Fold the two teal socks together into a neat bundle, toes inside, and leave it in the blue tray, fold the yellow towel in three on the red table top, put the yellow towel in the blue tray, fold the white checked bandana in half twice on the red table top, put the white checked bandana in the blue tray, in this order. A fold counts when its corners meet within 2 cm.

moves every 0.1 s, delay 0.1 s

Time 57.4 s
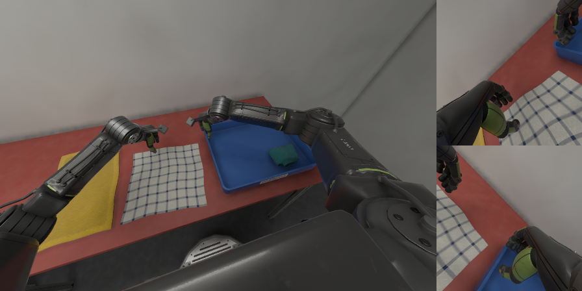C551 R484626372501600499453501588040t515519624i521575625m504575625r488575621l472577609e570575327 L431625353500600499515499401040t515481624i521426625m504426625r488425621l472423609e392591266

B500507500
B500515500
L498499498500501499500 B500524500
B500532500
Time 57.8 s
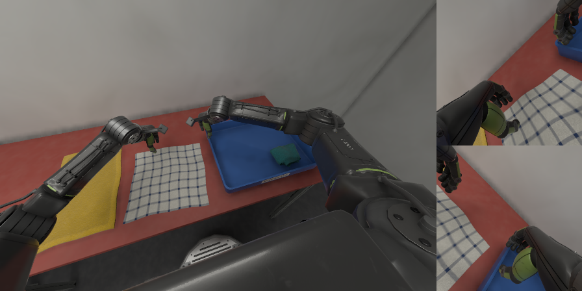C551 R484626371500600499453501588040t515519624i521575625m504575625r488575621l472577609e568575327 L431625353500600499514499401040t515481624i521426625m504426625r488425621l472423609e390591265

B500539500
B499546500
B499551500
B500556500
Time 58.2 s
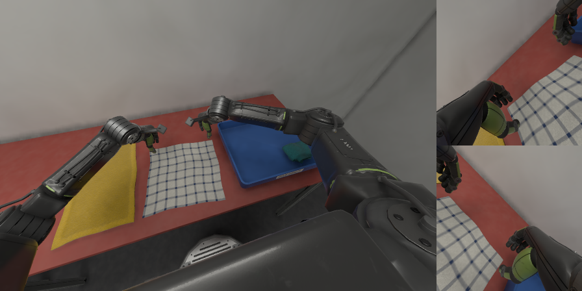C551 R484626372501600499453501588040t515519624i521575625m504575625r488575621l472577609e569575327 L431625353500600499514499401040t515481624i521426625m504426625r488425621l472423609e391591265

B500559500
B499562500
B499564501
B500564501
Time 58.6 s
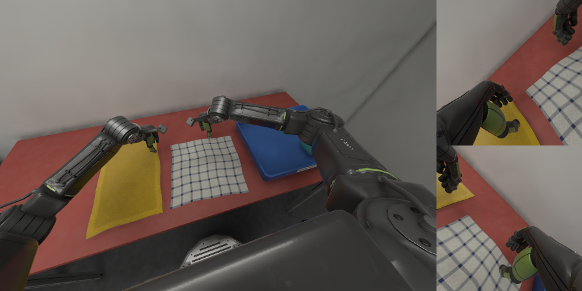C551 R484626372501600499453501588040t515519624i521575625m504575625r488575621l472577609e570575327 L431625353500600499514499401040t515481624i521426625m504426625r488425621l472423609e392591265

B500563500
B500562500
B499561500
B499557500
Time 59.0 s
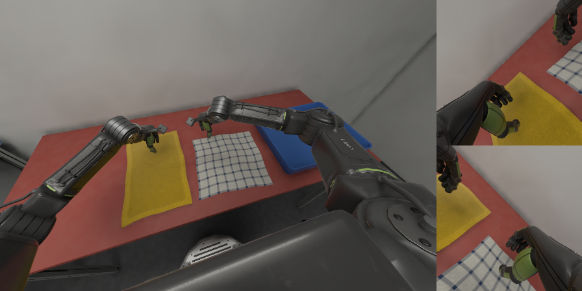C551 R485626372501600499453501588040t515519624i521575625m504575625r488575621l472577609e570575327 L432625353500600499514499401040t515481624i521426625m504426625r488425621l472423609e392591266

B500552500
B500547500
B500541500
B500534500
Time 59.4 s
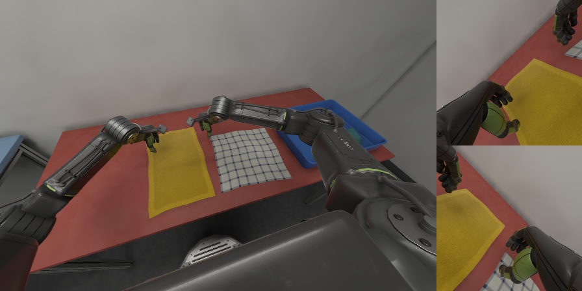C551 R485626372501600499453501588040t515519624i521575625m504575625r488575621l472577609e571575327 L432625353501600499514499401040t515481624i521426625m504426625r488425621l472423609e393591266

B500526500
B500519500
B500511500
hold
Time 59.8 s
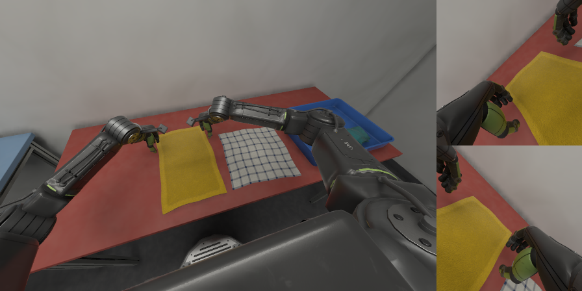C551 R485626372501600499453501588040t515519624i521575625m504575625r488575621l472577609e571575327 L432625353501600499514499401040t515481624i521426625m504426625r488425621l472423609e393591266

hold
hold
hold
hold
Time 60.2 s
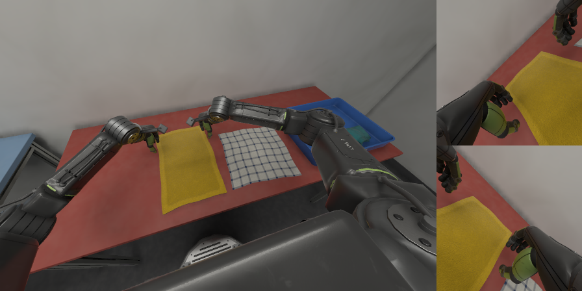C551 R484626372501600499453501588040t515519624i521575625m504575625r488575621l472577609e570575327 L431625353500600499514499401040t515481624i521426625m504426625r488425621l472423609e391591266

R499499499 L499500499
R498507501 L500508502
R497518503 L501518507
R496527505 L501527511
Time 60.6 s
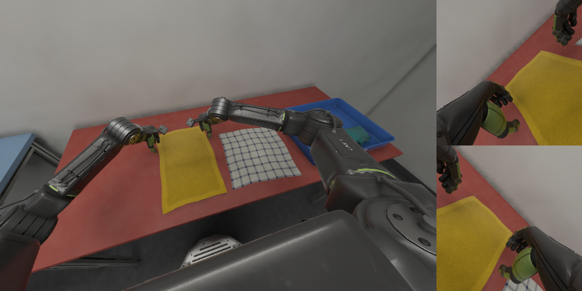C551 R484630373501600499453501588040t515519624i521575625m504575625r488575621l472577609e569577327 L432629355501600499514499401040t515481624i521426625m504426625r488425621l472423609e393592266

R495531506 L501532513
R495532506 L501533511
R496529504 L501529508
R498523502 L501524505
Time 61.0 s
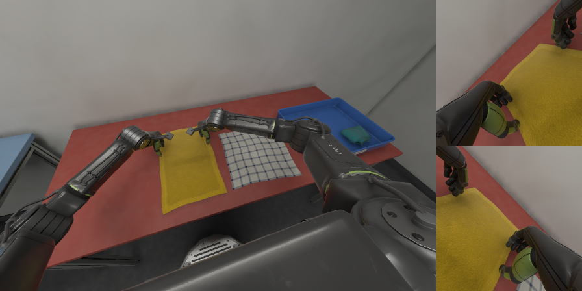C551 R482644375501600499452502588040t515519624i521575625m504575625r488575621l472577609e564584325 L432643360501600499514499401040t515481624i521426625m504426625r488425621l472423609e399597267

R499518500 L500518502
R500511500 L501511500
R500505499 L500506499
R500503499 Lt500499500m500499501
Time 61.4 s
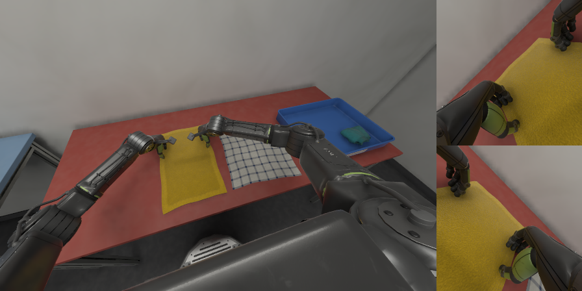C551 R481649376501600499452501588040t515519624i521575625m504574625r488575621l472577609e563586325 L432648362500600500514500401040t515482624i521427625m504426625r488425621l472423609e400599268

L500504498
R500503499i500499500 L500503499i500499501
Ri500499501
Rt501501500
Ri501500501 Lt501498500i500498500m500498501
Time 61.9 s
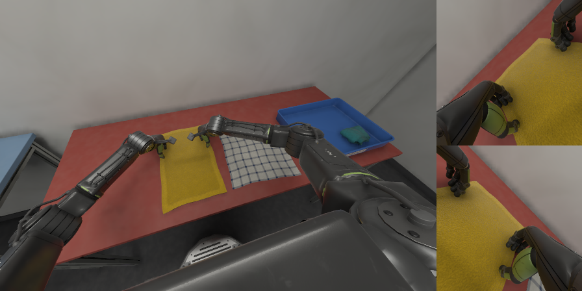C551 R481649377501600500453501588040t515519624i521574626m504574625r488575621l472577609e562586325 L432648362500600500514500401039t515481624i521427625m504427625r488425621l472423609e400599268

Li500497500
Rm500501501
Lm500497501
Rt501504501i500495500m500497501r500497500l500496500 Lt501496500i500502500m500502501r500503500l500503500
R501503498t501505500i500493499m500495500r500495500l500495500 L500503497t500495500i500504500m500504500r500505500l500504500
R501503497t500506500i500493499m500495500l500495500 L500503496i500505500m500505500l500504500
R502503495t500506500i500493500m500495500r500495500l500495500 L500503495t500496500i500505500m500505500r500504500l500505500
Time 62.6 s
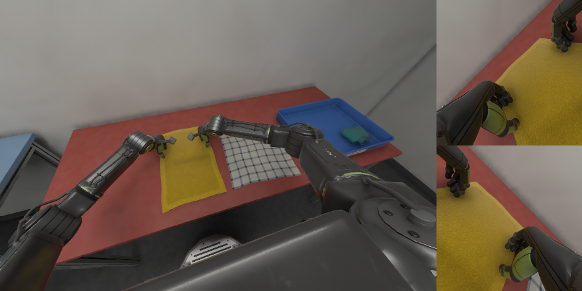C551 R481649376500600500452501588032t515521625i521568625m504570625r488571621l472572609e562586325 L432648362500600500514500401033t515478624i521429625m504430625r488429621l472427609e400599268

R503502495m500495500r500496500l500495500 L500503494t500496500i500505500m500505500r500504500l500505500
R503502496t501506500i500495500m500495500r500496500l500495500 L500503494t500496500i500505500m500505500r500504500l500505500
R503503496t501506500i500493500m500495500r500496500l500495500 L500502495t500496500i500505500m500505500r500504500l500505500
R503503496t501506499i500493499m500495500r500496500l500495500 L500503495t500496500i500505500m500504500r500504500l500506500
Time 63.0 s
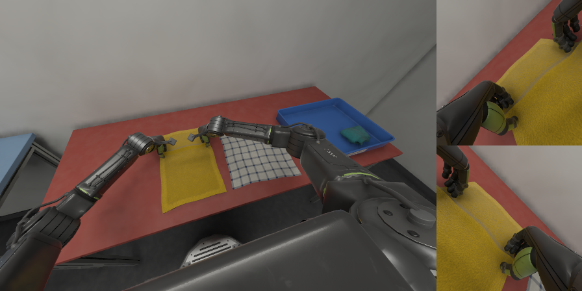C551 R481649375500600500452501588021t514527625i521562626m504564625r488566621l472566609e563586325 L432648360500600500514500401023t514473624i521435625m504436625r488434621l472433609e400599267

R503502496t501506499i500493499m500495500r500496500l501495500 L499503494t501496500i500505500m500504500r500504500l501506500
R503502496t500506499i500493499m500495500r500496500l501495500 L499503494t501496500i500505500m500504500r500504500l501506500
R504502496t500504500i500495500m500495500r500496500l500495500 L499503494t501496500i500506500m500504500r500504500l500506500
R504503496t500503500i500495500m500496500r500496500l500495500 L500503494t500496500i500506499m500504500r500504500l500506500
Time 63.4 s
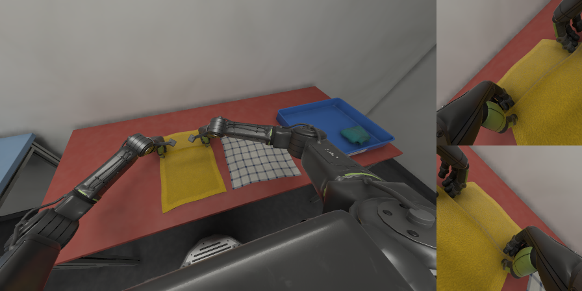C551 R482649374500600499452501588008t515533624i521555626m504558625r488561621l473560609e564587324 L433648359501600500514500401013t515468624i521440626m504440625r488439621l473441609e399599266

R504503496t500504500i500494500m500495500r500495500l500495500 L500503494t500496500i500506499m500504500r500504500l500506500
R504503495t500504500i500494499m500495500r500495500l500495500 L499503494t500496500i500506499m500504500r500504500l500506500
R504503495t500505500i500493498m500495500r500495500l500495500 L499503494t501496500i500505500m500504500r500504500l500506500
R504503496t500506500i499497499m500494499r500495500l500495500 L499503494t500495500i500505500m500505500r500504500l500505500
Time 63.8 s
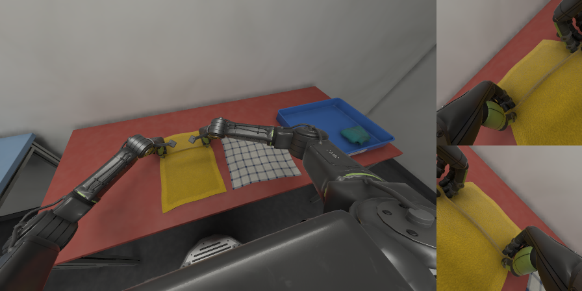C551 R482649373500600500452500588004t515534625i522552626m504554626r488555622l472553609e565587324 L433648358501600500514500401005t515465624i522444626m504444625r488444621l472448610e399600265

R504504496t500502499m500493499r500495500l500496500 L499503494t500495500i499506500m500505500r500505500
Rt501508497i499494498m500497498r500493500 Lt500494500i499507499m500506500r500505500
R504504497t501515495i499490496m500495497r500495500 Lt500492499i499508498m500504499r500505500
Rt502522493i499487495m500494497 Lt501491497r500505500
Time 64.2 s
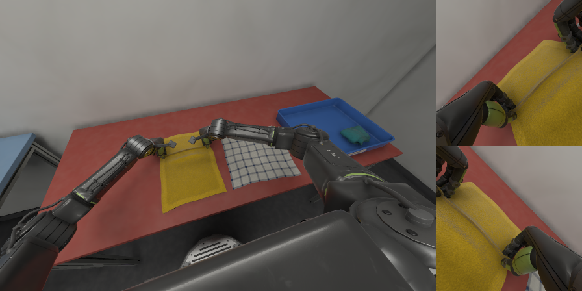C551 R483649372500600500452500588003t515534625i521551626m504553626r488548622l472549609e566587324 L433648357501600500514500401002t515464626i521447626m504446627r488450622l472451610e398600265

Lt501483494i499510496m501506497
R503503499 Lt502477492i499513495m501508497
Lt502477492i499513495m501508497
hold
R502502498
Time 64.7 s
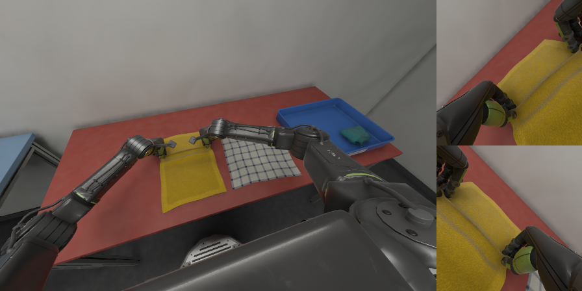C551 R483649372500600500452500588001t515536625i522551626m504552626r488547622l472549609e566587324 L433648357501600500514500401000t516462625i523448626m504447627r488453622l472451610e398600265

R503493495 L500494494
R504480491 L502481490
R505467485t501520493 L505468485499500501500
R506460478 L508460478
